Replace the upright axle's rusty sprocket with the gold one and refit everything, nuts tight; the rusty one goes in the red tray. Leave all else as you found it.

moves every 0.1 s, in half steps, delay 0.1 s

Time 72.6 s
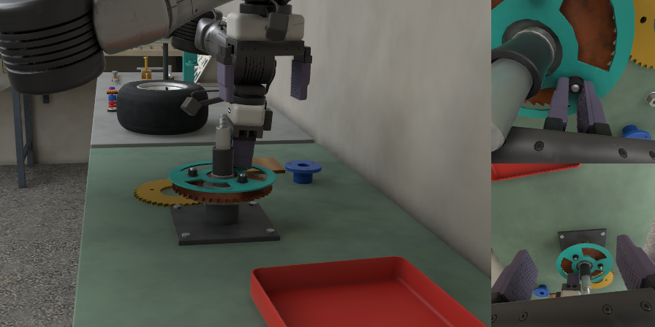C515 R509537477500600500405500470094e452513423 L501578538493600499481500598014e476524614

L498500504500452500500
L497500506500412500500
L495500507500394500500
L493500507500390500500e496508523
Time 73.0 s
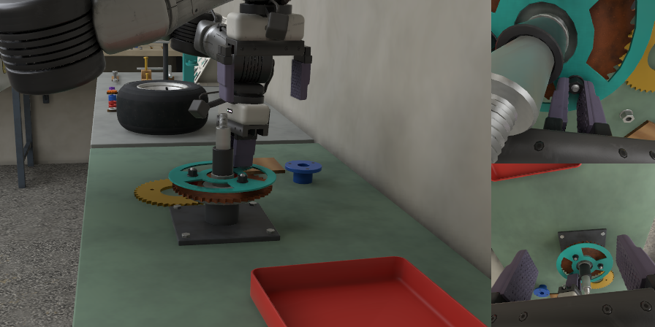C515 R509537477500600500405500470094e452513423 L500578539495600495432500573014e475526618

L490500505500390500500e498504518
L490500503500390500500
L488500501500390500500
L490500497500392500500
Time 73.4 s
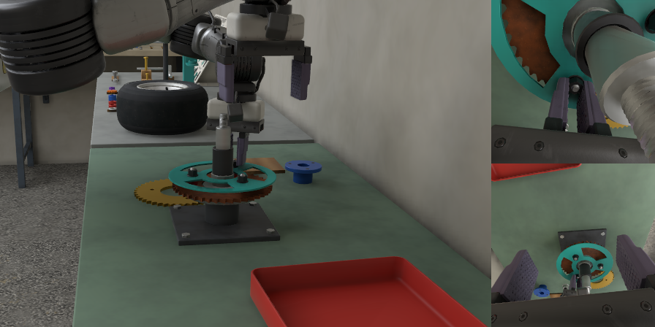C515 R509537477500600500405500470094e452513423 L498578540500600493400500498014e474528621

L489500495500390500500
L491500495500398500500
L493500495500436500500e500504496
hold
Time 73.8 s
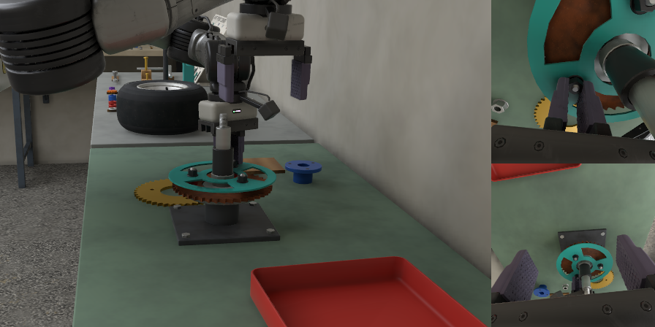C515 R509537477500600500405500470094e452513423 L496578539504600495424500435014e473531621

hold
L500500500500500500500
L500500500500500500510
L500500500500500500509
hold
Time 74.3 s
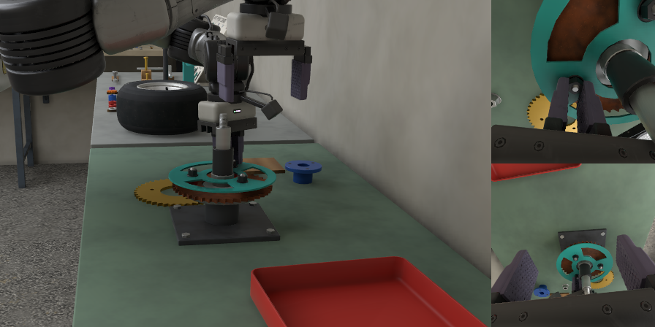C515 R509537477500600500405500470094e452513423 L496578539504600495425500434018e474531621

hold
L500500500500508500500
L504500502500546500500
L509500505500588500500
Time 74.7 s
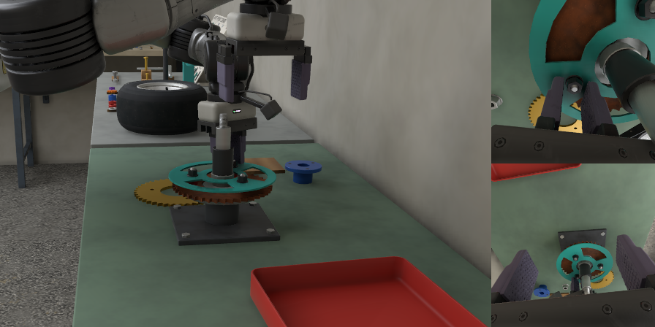C515 R509537477500600500405500470094e452513423 L496578539504600494416500446023e474530621

L511500505500606500500
L512500501500610500500
L510500497500610500500
L510498497500610500500e505480489
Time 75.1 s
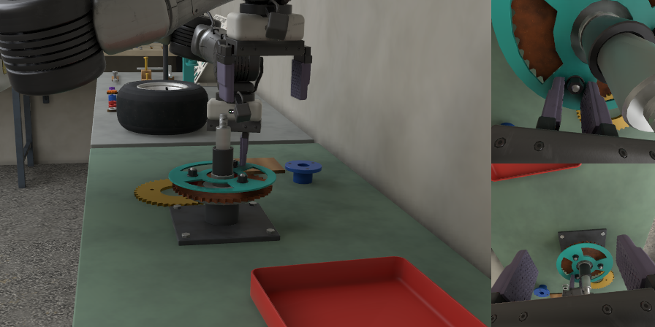C515 R509537477500600500405500470094e452513423 L499578540498600493403500525023e474528620

L510500495500610500500e506480481
L509500493500610500500
L507500491500610500500
L505500491500602500484
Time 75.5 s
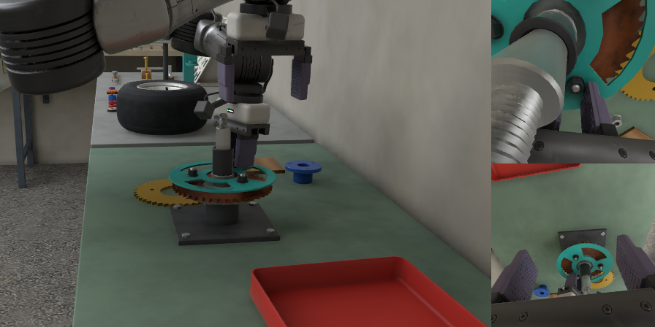C515 R509537477500600500405500470094e452513423 L501578538493600497454500589023e475525616

L503500494500564500500
L500500498
hold
L500500502500500500500
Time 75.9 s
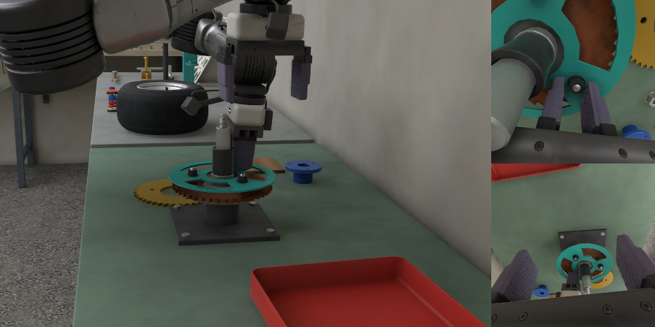C515 R509537477500600500405500470094e452513423 L501578537493600499480500598017e476524614

L500500500
hold
hold
L500500500500492498500
L498500504500454498500e499500512
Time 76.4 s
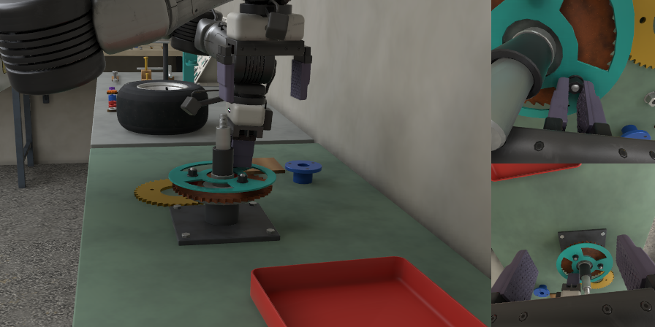C515 R509537477500600500405500470094e452513423 L501578538493600499480500598014e475524614

L497500506500412500500
L495500509500394500500
L493500507498390500500e497508524
L490500505500390500500
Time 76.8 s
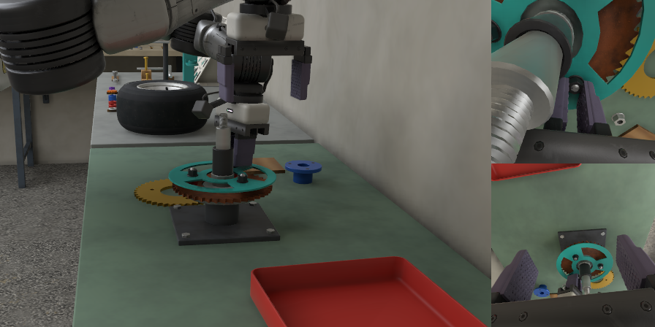C515 R509537477500600500405500470094e452513423 L500578539495600495425500566014e475526619

L490500503500390500500
L490500501500390500500
L490500499500390500500
L489500495500390500500e498508500
